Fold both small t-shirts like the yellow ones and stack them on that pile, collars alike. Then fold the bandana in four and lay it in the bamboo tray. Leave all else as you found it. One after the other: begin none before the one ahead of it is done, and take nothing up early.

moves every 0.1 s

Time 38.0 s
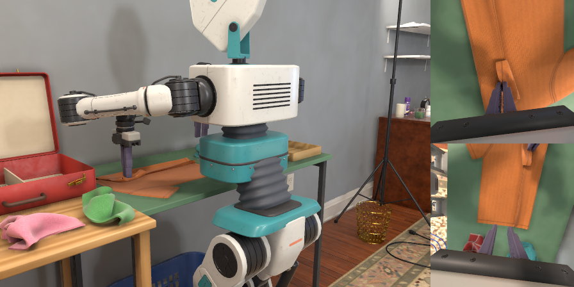C513 R486579622494600506432491573030e552526658 L419609586499600500568501427005e402537513

L502500497500500500495
L502500497
L501500498
hold
hold
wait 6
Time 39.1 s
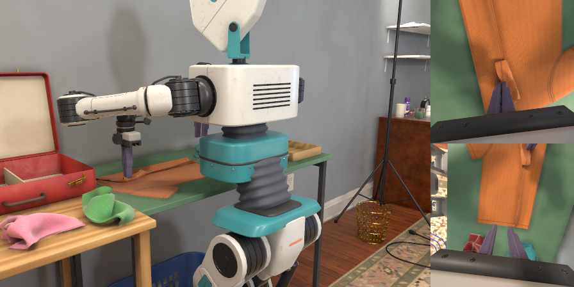C513 R486579622494600506432491573030e552526658 L419609585499600500568501427003e402537512

L501496499501500501500
L502492498502500501500
L502489497502499502500
L502489497502499502500
L501490498502500502500e499492496
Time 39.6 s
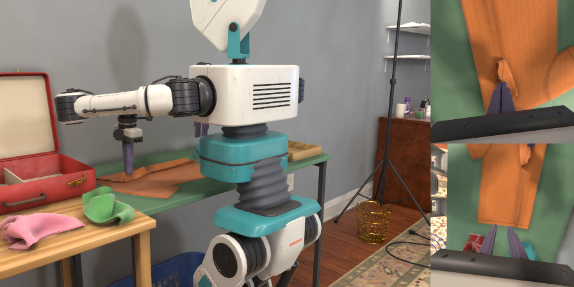C513 R486579622494600506432491573030e552526658 L420604584496600504568505427003e401535510

L501490498502500501500
hold
hold
L500500500
hold
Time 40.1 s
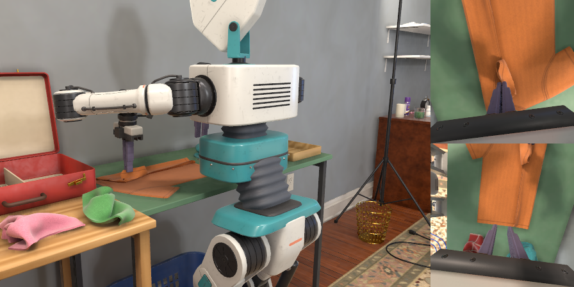C513 R486579622494600506432491573030e552526658 L421602583496600505568506427003e401533508

L501499499501500501500
L503497496502500502500
L506496492504501504500
L508496490504501504500
L509497490504500504500
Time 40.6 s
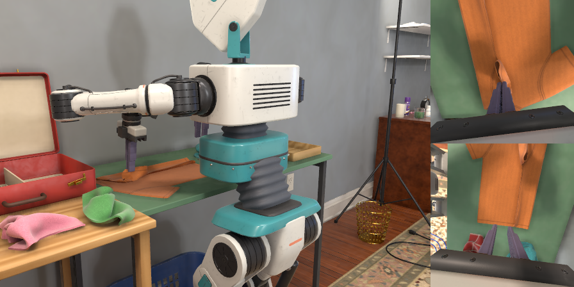C513 R486579622494600506432491573030e552526658 L423601580490599511567514427003e401533504

L509499490504500504500
L509500489504500504500
L508502489504500504500
L508504490504500504500
L509507490504500504500
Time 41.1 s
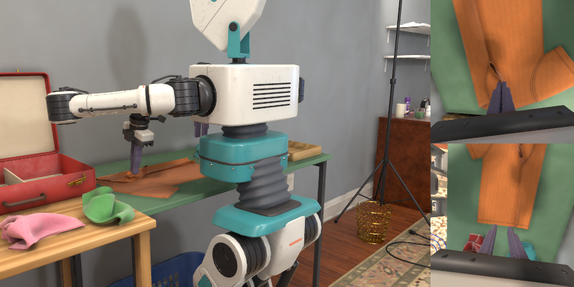C513 R486579622494600506432491573030e552526658 L428602574482597519566526429003e401534498

L509510490505500504500
L509512490505500505500
L509512490504500504500
L505508494502500502500
L502503498
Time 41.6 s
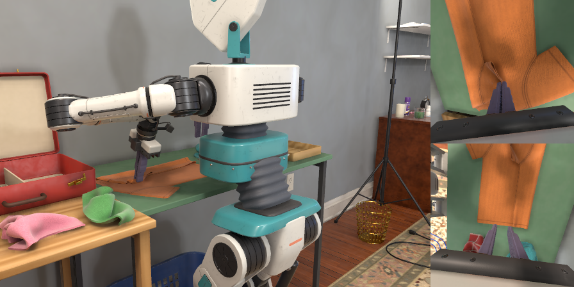C513 R486579622494600506432491573030e552526658 L432607570476594525564535431003e401538494

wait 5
L500500500500500500514
L500499500500500500506
hold
hold
hold
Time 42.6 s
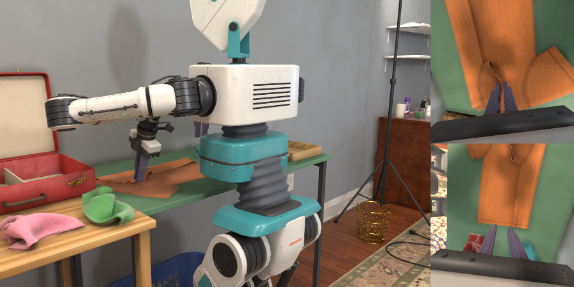C513 R486579622494600506432491573030e552526658 L432607570477594525564534431007e401537494

hold
L500500500500500500509
L501500499
L501499498500500500517
L502499498
L502499498
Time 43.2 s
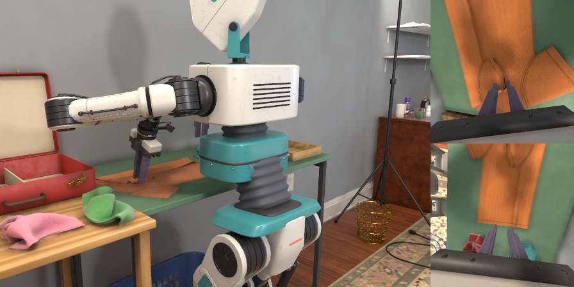C513 R486579622494600506432491573030e552526658 L433606569477594525564534431024e401537494

L505499495498500498500
L507499492496500496500
L508498491495500495500
L508497491495500495500
L508492492494500494500
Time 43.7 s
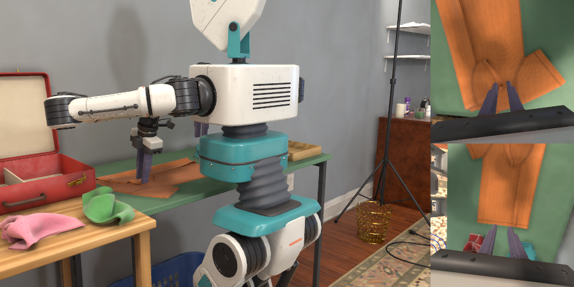C513 R486579622494600506432491573030e552526658 L436605565483597519566525429024e401536494

L507486495493500493504
L507477497492500493500
L507468498492500493506e498482511
L507459499492500493500e498477514
L507457501492500493500
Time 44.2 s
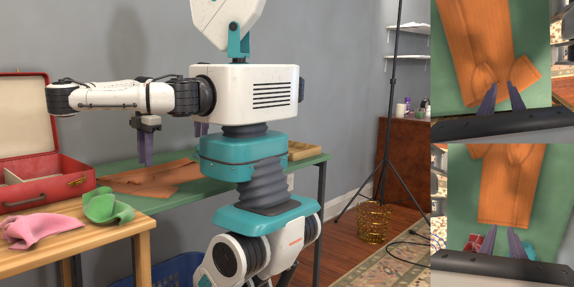C513 R486579622494600507432491573030e552526658 L440590563496600505568506427030e400528498

L505473501495501495500
L502491500
hold
hold
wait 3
B499500500
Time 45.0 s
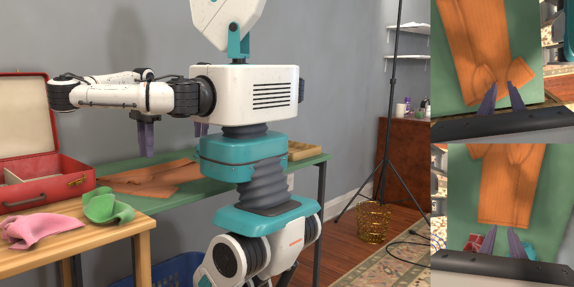C513 R486579622494600506432491573030e552526658 L442583563500600500567500426030e400525501

B490500500
B476500500
B464500500
B461500500
B469500500
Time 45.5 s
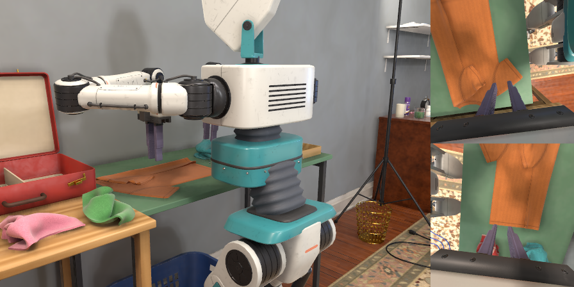C513 R495579612494600507432491573030e561526648 L451583553500600500567500426030e409525491

B485500500
hold
hold
hold
hold
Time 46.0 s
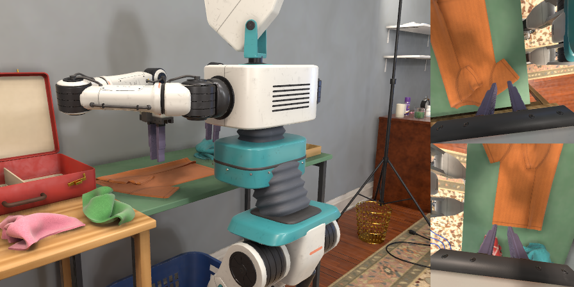C513 R498579609494600507432491573030e563526645 L453583551500600500568500426030e412525488

hold
hold
R503514498499500499500 L505511494
R505527496498500498500 L510523489
R506533495498500498500 L511527487
R506532496498500499500 L511527487
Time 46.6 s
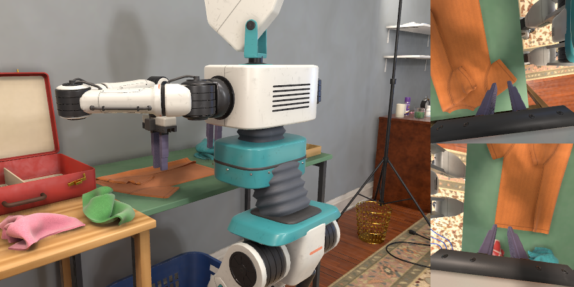C513 R499588608497600504432494573030e564531645 L456591547500600500567500426030e412529486

R506532496498500499500 L512527487500499500500
R507532495498500498500 L512527487
R506532495498500498500 L511526487
R505530496498500498500 L511524488
R503518498 L507515492
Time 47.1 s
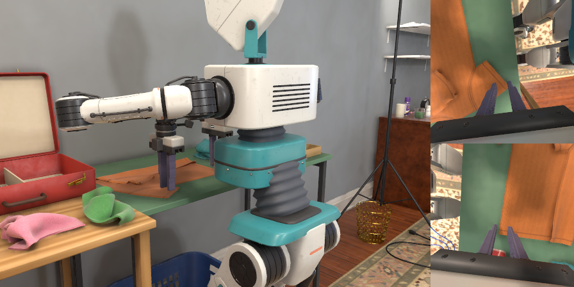C513 R503606605500600501432500573030e566540645 L463606540500600500568500427030e412537484

R501506499
hold
hold
hold
L500500500
R500501500 L500502500
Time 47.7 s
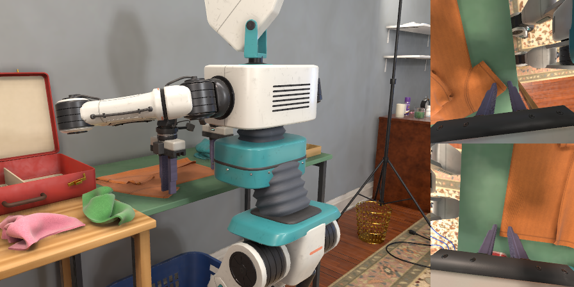C513 R503607605500600500432500573030e567541645 L463607539500600500568500427030e413537483

R499504501 L499505501
R499506502499501500500 L498506501499500500500
R498507502 L498507501
R499505502 L498506501
R499502500
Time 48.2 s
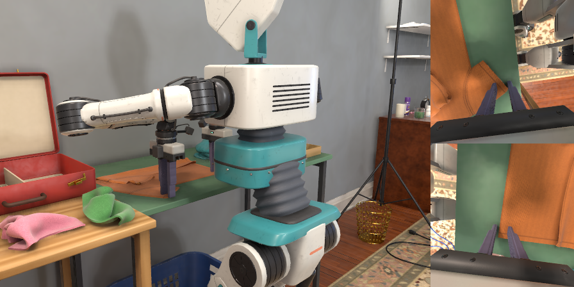C513 R502610606500600499432501574030e567542644 L462610540500600499568500427030e413539484

hold
R500500500
hold
R500501500
L500501500
R500502500 L500502500
L500502500
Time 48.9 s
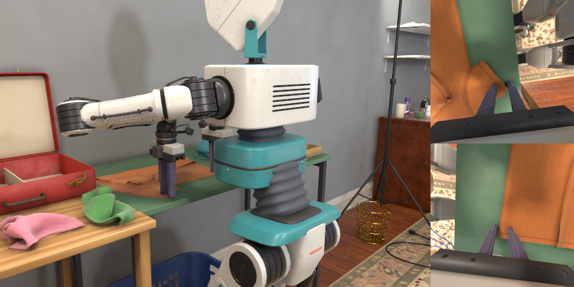C513 R502611606500600500432500574030e567543644 L462610540500600500568500427030e413539484

R500501500
R500502500 L500502500
hold
L500502500
R500502500
hold
R500503500500500500495 L500502500500500500493
R499503501 L499502501
R498502502500500500490 L498502502500500500490
R498502502 L498502503
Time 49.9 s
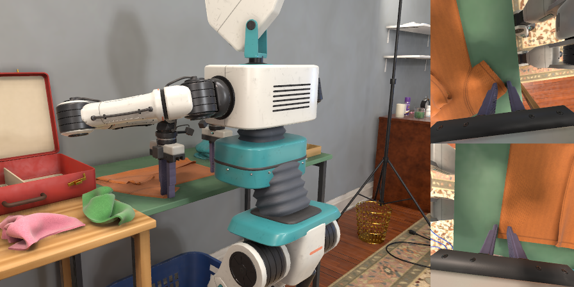C513 R502611606499600500432499574020e567543644 L462611540499600500568501427020e413539484

R499502501499500499494 L498502502499500499493
R498503502 L498502502
R498503502500500500496 L498503502500500500496
R498503502500500500500 L497502502
R499503502499500499497 L498502502500500500497
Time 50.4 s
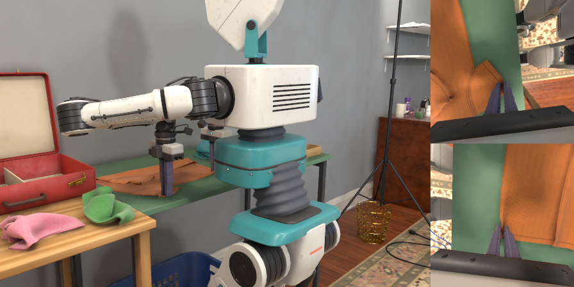C513 R501611607499600500432500574010e567543644 L461611541500600500568500427009e413539484

R498503502 L497503503
R498503502500500500500
R498503503 L497502502
hold
R499503502 L498503502
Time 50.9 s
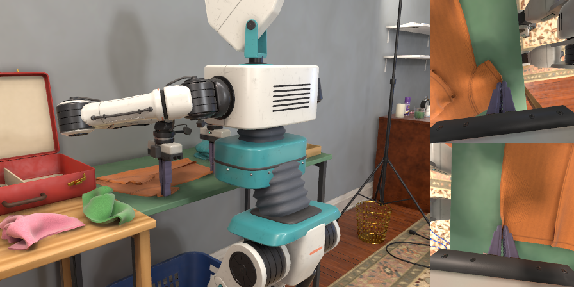C513 R500611608500600499432500574005e566542644 L460611542500600500568500427003e413539484

hold
L499502501
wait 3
R500499501500500499500 L498492502
R499495502499500498500 L497483503
R498492502 L496479504
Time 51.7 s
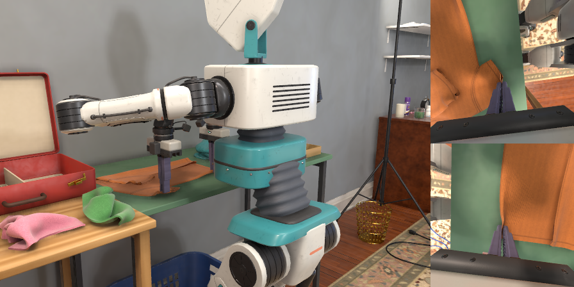C513 R500610608501600499432501574005e566542644 L459607543500600500568500427003e412537484

R498491502499499499500 L496479505
R498492502499500499500 L494480506
R498492503499500499500 L493482508
R497493503499500499500 L493483508
R497494503499500498500 L493485508
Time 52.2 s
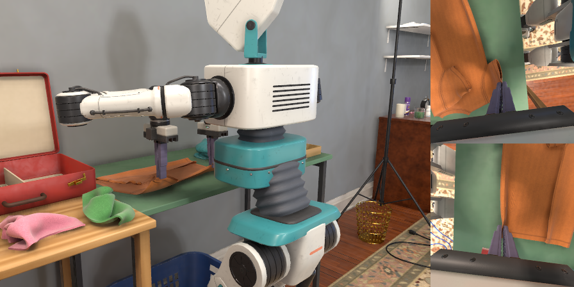C513 R499605610503600497432504573005e564540644 L456596546500600500568500427003e412532486

R497494504498500498500 L491486509499500499500
R496494504497500497500 L490487511498500498500
R496495505497500497500 L489487513498500498500
R495495505497500497500 L486487515498500498500
R494495506497500497500 L484488516498500498500
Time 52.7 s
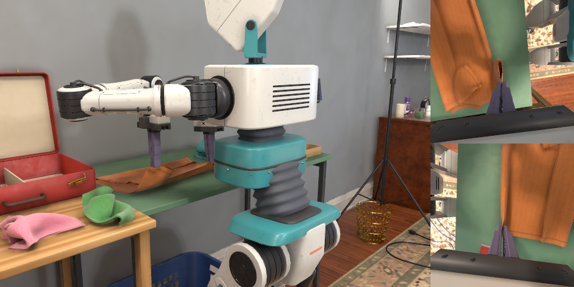C513 R496602612508599492433511573005e561539644 L450589553503600497568496427003e412529490

R494495507497500498500 L484489517498500499500
R494496507497500498500 L483490518498500499500
R494497507497500497500 L484492519498500499500
R493498507498500497500 L484495517498500498500e501495514
R494499506498500497500 L484497517e501496513
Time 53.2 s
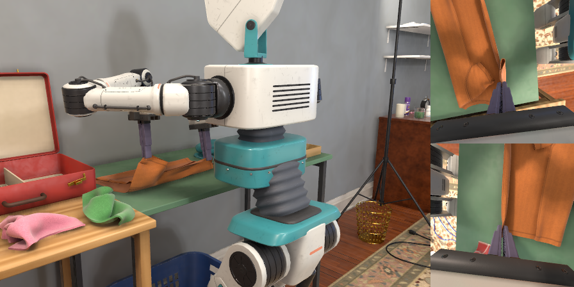C513 R493600616513598486433519572005e557537643 L441584562507599492568490427003e412527497

R495500506497500497500e496499499 L484500517499500499500e502498513
R495501506497500498500e493501498 L484502516498500498500
R494501507497500498500 L484503516498500498500
R493501506497500497500 L485506517498500498500
R494503506497500497500 L485509517498500499500
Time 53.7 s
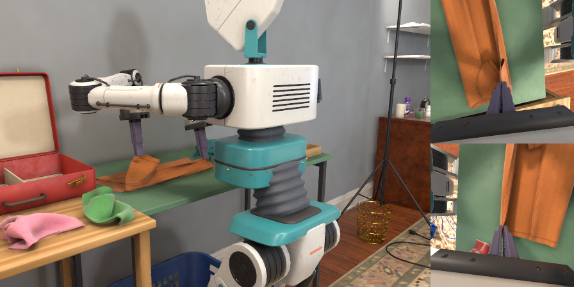C513 R490600619517597481434526571005e552538641 L434584570510599489567485428003e414527506

R495503506498500497500 L484509517498500499500
R495503506498500497500 L485509516498500498500
R494503506497500498500 L486509515498500498500
R494503506497500498500 L486510515498500499500
R495503506498500497500 L487511514498500499500
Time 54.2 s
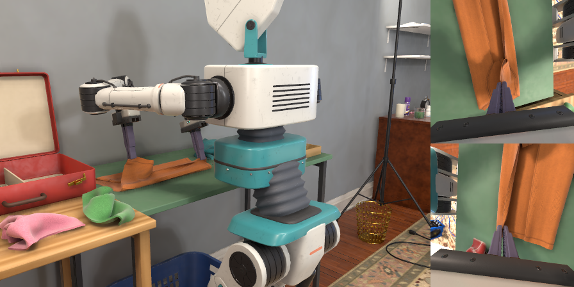C513 R487602623523594475436534569005e546538639 L425590580515598484567478429003e417529516

R495504505498500497500 L488511512499500499500
R495504504498500498500 L489511512500500499500
R496504504498500499500 L490512512500500499500
R496504505498500499500 L490514511499500499500
R496505505498500498500 L491515510
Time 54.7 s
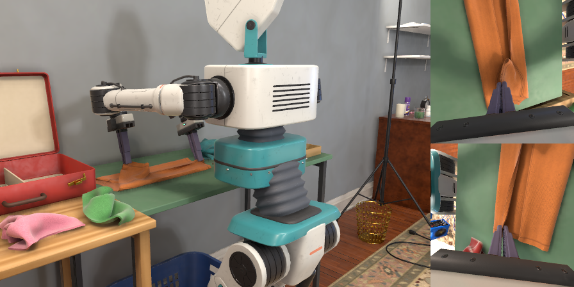C513 R484604625527592471437539567005e541539636 L419596586517597482566475429003e422531526

R495506504498500498500 L491516509499500500500
R496506504499500498500 L491517509499500500500
R497506504499499498500 L493516508499500499500
L496510505
R499501501500500500500
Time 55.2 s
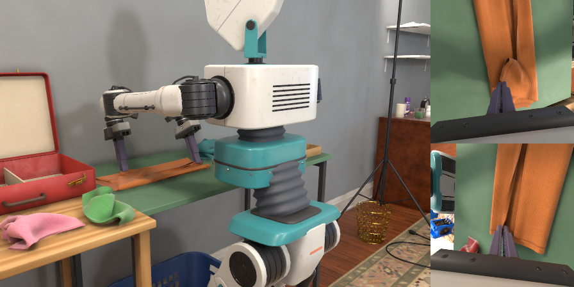C513 R482607627531590468439544565005e535540632 L415605591520596479565471430003e427535534

hold
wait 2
R500500500
hold
hold
L500500501
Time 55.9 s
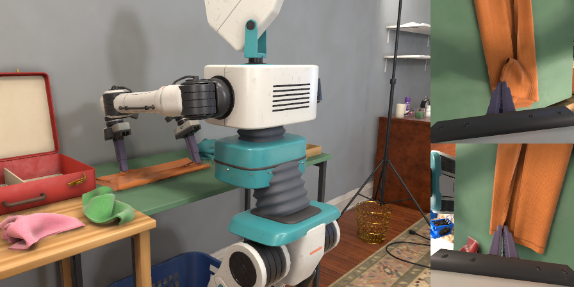C513 R482607627530590468439544566005e535540632 L415605591519596480566472430003e427535534

hold
hold
hold
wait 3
R503500497 L500501500
R506501494 L499502500
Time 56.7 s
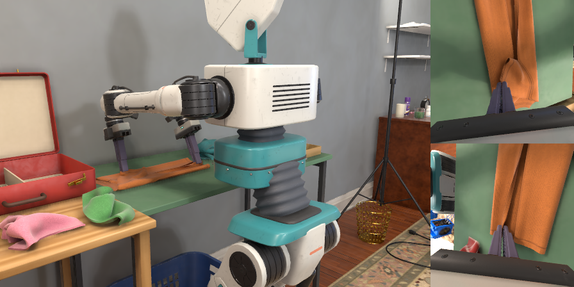C513 R483607627530590468439544566005e536540633 L415605591519596480566472430003e428535534

R506501494 L500502500
R503500496500500500503 L500502500500500500505
R501500498
R500500500499500500506 L499500500500500500508
L499499501
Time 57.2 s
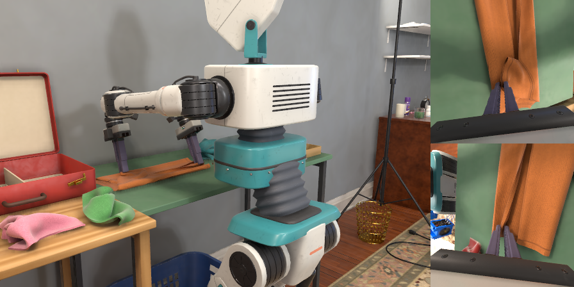C513 R484607625530590468439544566011e538541634 L415606591519596480565472430011e428535535

R499499501500500500506 L499499502500500500506
R499498501 L499499502
R498498502500500500505 L498498502500500500505
R498499503 L497498502
R497499503 L497499503
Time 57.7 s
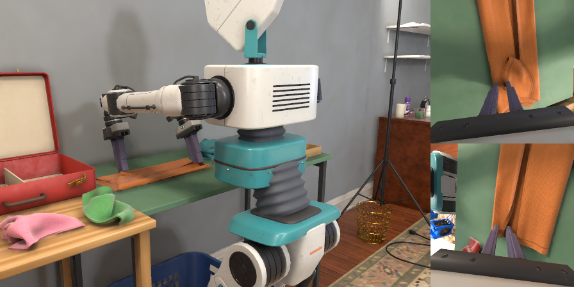C513 R484606626530590468439544566022e537540633 L414605592519596480565472430022e429534537

R494498506502500502500 L495499505502500502500
R492498509505500504500 L492498508504500505500
R491499509505500505500 L491497509505500505500
R492499509505500505500 L493497508505500505500
R494496506506501505500 L496495505505500504500
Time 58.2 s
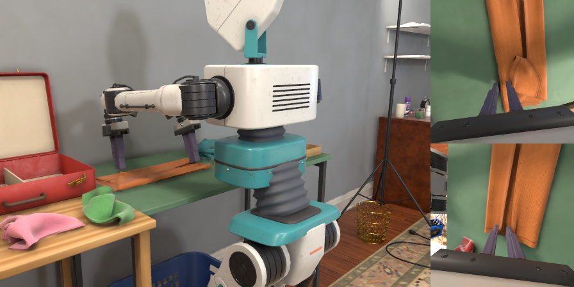C513 R479605630523594475436534569022e537538634 L410603596512598487567482428022e428533535

R496493502507501506503 L499492500504500504503
R497487500507500506500 L500487498504500503500
R496482499506500506505 L501483497503500503505
R495477498506500507500 L502478496503500503500
R495473498506500507500 L503475495503501503500
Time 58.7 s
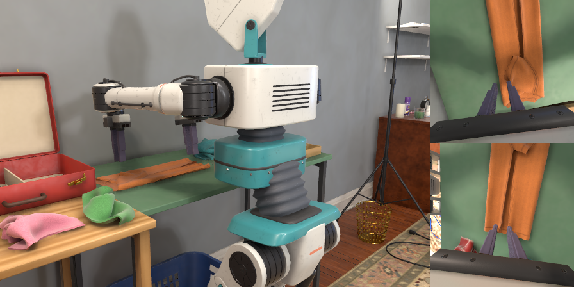C513 R477596630511599488433516572027e544534638 L410594595505600494568492427027e422529526

R495468497506500506500 L504471493503500502500
R494465495507500505503 L506468491503500502503
R494462495507500506500 L507465488504500503500
R494462495506500506500 L508465487503500503500
R497476496 L506478491
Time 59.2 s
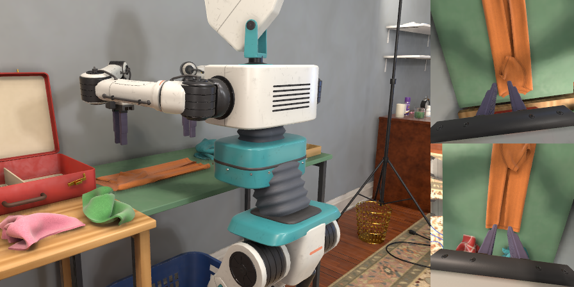C513 R474577628500600500432500574030e547524640 L414576589499600500568501427030e417521516

R499492498 L502493497
hold
hold
B502500500
B510500500
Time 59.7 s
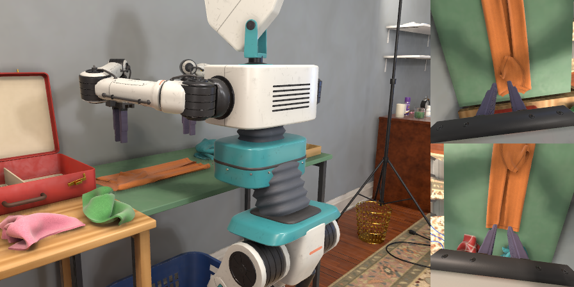C513 R474576628500600500432500574030e546523640 L414576589499600500568500427030e417521515

B524500500
R498502502500500500500 B535500500
R498502502 B536500500
B525500500
hold
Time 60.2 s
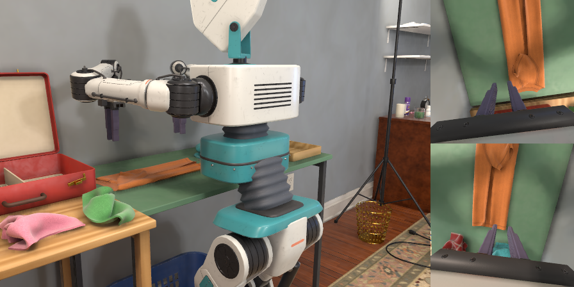C513 R463577640500600499432501574030e536523651 L403577601500600499568499427030e407521527

hold
hold
hold
hold
hold
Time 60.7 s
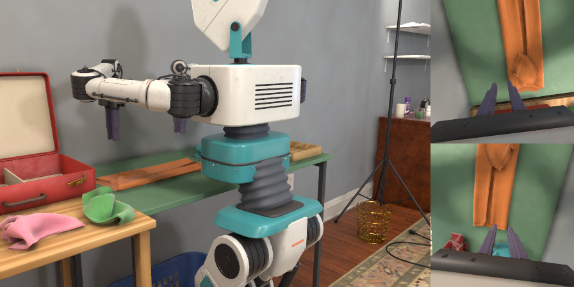C513 R464576639500600500432500573030e536523651 L404576600500600499568500427030e407521527

R514494506 L513500502500506500500
R528488512e526491510 L526501505500513500500
R533485514e533491511 L531501506500516500500
R532486513e531487508 L530502506500515500500
R531487513e531484506 L529503507500515499500
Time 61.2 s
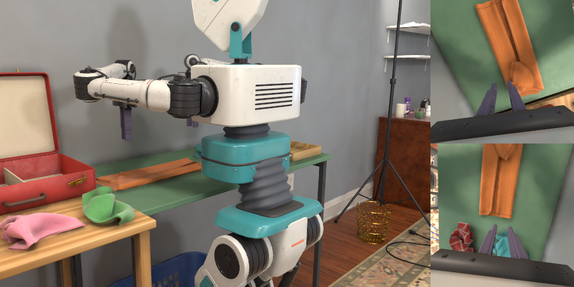C513 R478570645500600500432500574030e549519655 L417577603499600500548500412030e408521529

R531488513 L529504507500515499500
R530489513 L529504508500515500500
R528490513 L529505508500515500500
R527489514 L528505509500515500500
R526490514500500499503e525493500 L527505510500515499503
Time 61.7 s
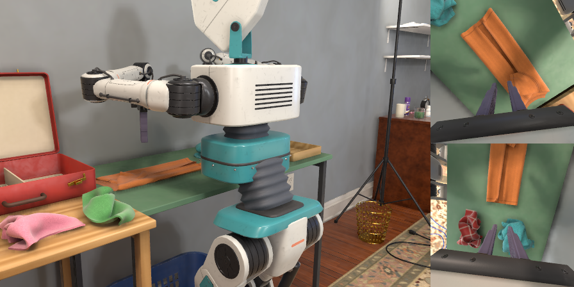C513 R494564652500600500432500573030e565516657 L433579608499600500521500402030e411522536

R525491514e524493499 L527506511500515499500
R524492513 L527506512500515500500
R524493514500500500500 L526506512500515500500
R523493514500500500503 L526507513500516500500
R522493514e519495497 L526510513500516500500
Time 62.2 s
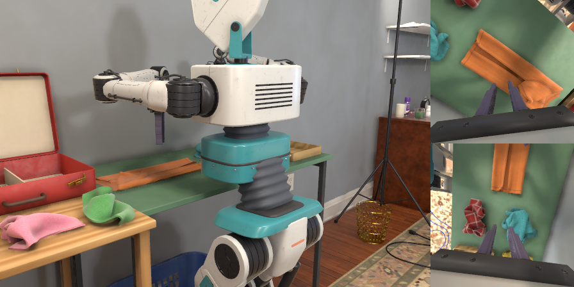C513 R506560659500600500432500573033e578515656 L446582613500600500495500400033e417524545

R521493514e518493496 L525511513500516499500
R520494513e518496496 L525512513501516499500
R520495513e517498496 L525514514501516500500
R520494513e514501497 L525515514500516500500
R520495513e513502497 L526516515500516500500
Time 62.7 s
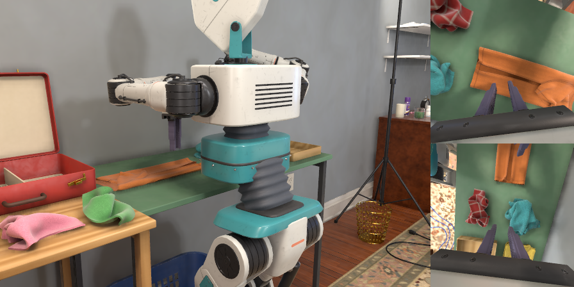C513 R518556667500600500432500573033e587513654 L462590622500600499462500408033e425527555

R519496513 L525518516501516500500
R517496513 L524519516501516500500
R517496513 L524519516500516500500
R517496513 L524520516500516500500
R515497513 L524521517501517500500
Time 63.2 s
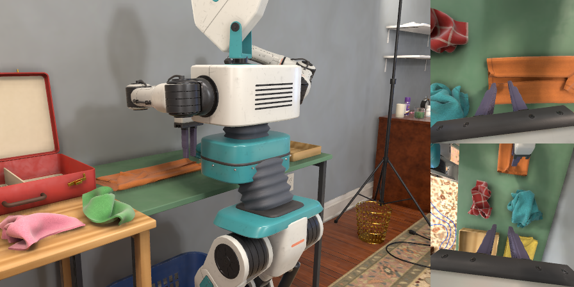C513 R528554674500600500432500573033e594514653 L475601631500600499435499424033e437532565

R513498511 L522520517501515500500
R509499507 L514512511501509500500
hold
L499500500
hold
